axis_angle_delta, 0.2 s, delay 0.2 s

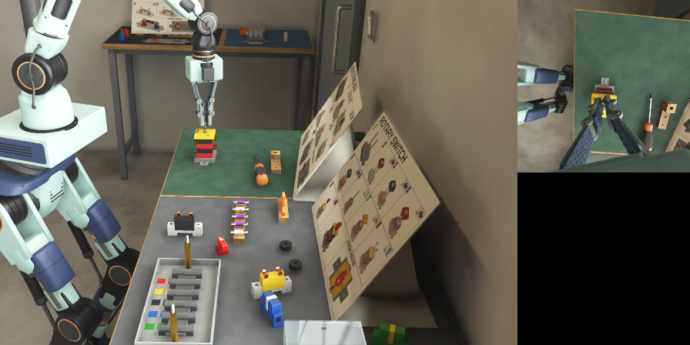R 384 242 118, 0 0 -100, 80 61 0, 8. Base. Camera 956 -1118 681, -25 86 -45, 96 30 2

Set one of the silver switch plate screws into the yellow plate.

position: 0.0 0.0 -1.3; rotation: 0.53 -0.83 -0.20 0.1; gripper: 0.0
